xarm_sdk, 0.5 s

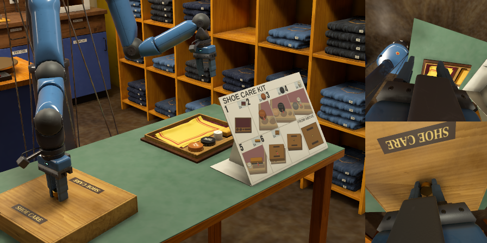R 386 -628 72, 0 0 -100, 96 -28 0, 30. L 470 323 183, 10 3 -99, 93 -36 9, 60. Base. Camera 1227 -1589 767, -39 85 -37, 91 41 -3
right.set_servo_cartesian([385.6, -628.4, 71.6, 179.7, 0.0, 74.0])
right.set_gripper_position(267)
left.set_servo_cartesian([469.9, 322.8, 182.8, 175.1, -3.5, 69.3])
left.set_gripper_position(540)
base.move(0.0, 0.0, 0.0)

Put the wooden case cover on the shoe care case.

right.set_servo_cartesian([376.5, -596.5, 100.9, 179.7, 0.0, 74.4])
right.set_gripper_position(12)
left.set_servo_cartesian([469.8, 323.0, 182.7, 175.1, -3.5, 69.3])
base.move(-0.1, 0.1, 0.0)
